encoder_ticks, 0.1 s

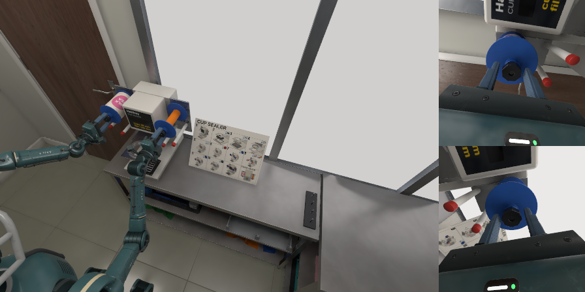R joints 48 -8 -9 84 -25 -46 105, 725 -153 315, 99 -11 0, 1 8 100, 49. L joints 113 24 -130 77 0 -40 -149, 756 155 315, 100 -10 0, 1 10 -100, 49. Torso joints 341. Base. Camera 88 -557 1077, 63 12 -76, 22 -98 3
2595,1959,1944,3009,1761,1520,3246,49,3338,2320,566,2926,2051,1595,348,49,341,0,0,2048

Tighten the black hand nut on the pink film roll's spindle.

2605,2007,1890,3009,1772,1499,3159,49,3303,2344,632,2925,2048,1594,436,49,340,0,0,2048
